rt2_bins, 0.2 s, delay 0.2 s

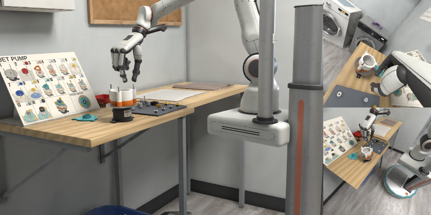R 491 317 1011, -1 3 -100, -1 100 3, 14, tips 21 40 177, 22 88 178, 9 62 105, -14 57 94, -30 55 85. Base. Camera -777 1357 1174, 71 -68 -18, -70 -72 -2

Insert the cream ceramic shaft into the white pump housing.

0 140 109 121 129 128 118 242 128 129 129 128 130 129 127 128 129 128 128 129 128 128 128 128 128 128
